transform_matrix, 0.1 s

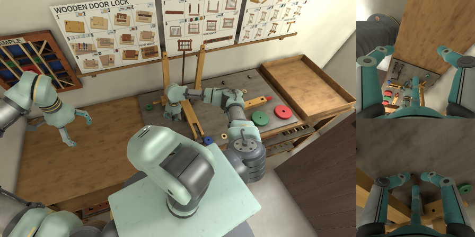R 532 -233 876, 6 1 -100, 94 35 6, 28, tips 0 -22 147, 18 11 147, -19 11 147. L 473 228 1169, 0 0 -100, 71 70 0, 100, tips 0 58 147, 50 -29 147, -50 -29 147. Base. Camera -26 47 1780, 49 -28 -83, -47 -88 2
right matrix: -0.347 0.936 0.064 0.532 0.938 0.347 0.007 -0.233 -0.016 0.063 -0.998 0.876; gripper: 0.028; thumb: 0.000 -0.022 0.147; index: 0.018 0.011 0.147; middle: -0.019 0.011 0.147
left matrix: -0.705 0.709 -0.002 0.473 0.709 0.705 0.002 0.228 0.003 0.000 -1.000 1.169; gripper: 0.100; thumb: 0.000 0.058 0.147; index: 0.050 -0.029 0.147; middle: -0.050 -0.029 0.147
base: 0.000 0.000 0.000

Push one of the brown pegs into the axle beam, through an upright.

right matrix: -0.136 0.990 0.040 0.534 0.991 0.136 0.000 -0.238 -0.005 0.040 -0.999 0.876; index: 0.019 0.011 0.147
left thumb: 0.000 0.059 0.147; middle: -0.051 -0.029 0.147
